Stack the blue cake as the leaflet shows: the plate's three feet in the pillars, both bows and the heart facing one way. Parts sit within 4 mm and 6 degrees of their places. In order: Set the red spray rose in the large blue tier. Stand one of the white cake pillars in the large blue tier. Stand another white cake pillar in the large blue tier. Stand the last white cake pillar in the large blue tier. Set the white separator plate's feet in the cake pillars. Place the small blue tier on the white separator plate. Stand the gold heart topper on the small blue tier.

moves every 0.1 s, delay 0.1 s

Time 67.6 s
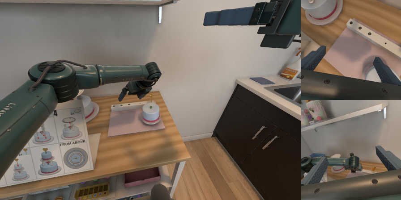C536 R537502325435508576576504565110e623552268 L479591372449580530576526560110e445534314

L546506493512488493500
L546507493512488494500
L546507492511489495500
L546507492509492496500
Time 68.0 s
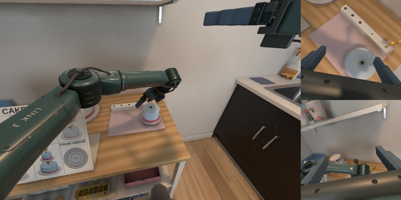C536 R537502325435508576576504565110e623552268 L499593369450579535565507575110e461538312

L539506494506495497500
L526506497503498498500
L511508500
L500510504
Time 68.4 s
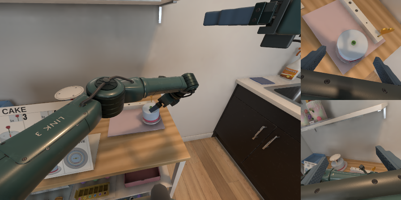C536 R537502325435508576576504565110e622552269 L510596367451579537562501579110e473542308

L496509504500500500500
L497505502
hold
hold
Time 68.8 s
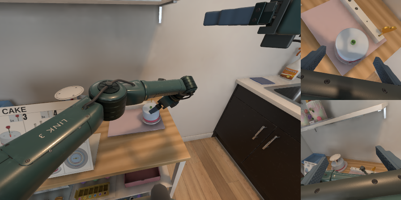C536 R537502325435508576576504565110e623552268 L510599368451579537562501579110e473543308

L496509505
L491518510
L488523512
L486524512
